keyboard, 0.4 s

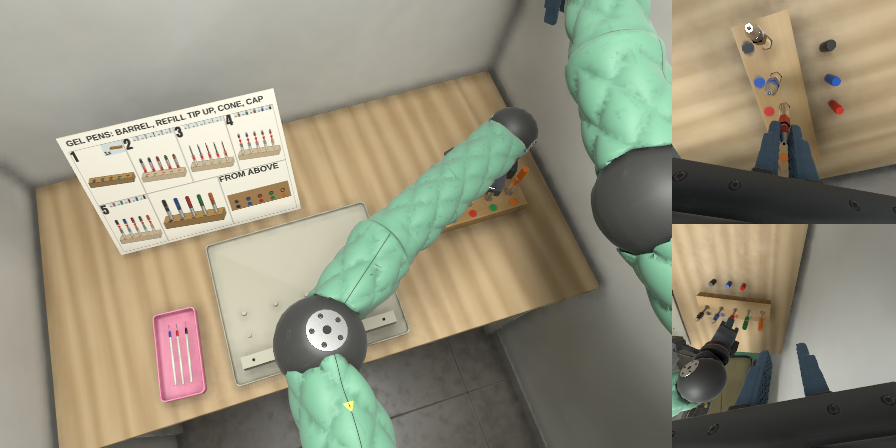R 383 654 655, 19 95 -24, 78 0 63, 30. L 301 941 461, 0 100 0, 19 0 98, 11. Base. Camera 1068, 0 93 37, 100 0 0

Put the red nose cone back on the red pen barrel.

L> d1 w1 e48 x3
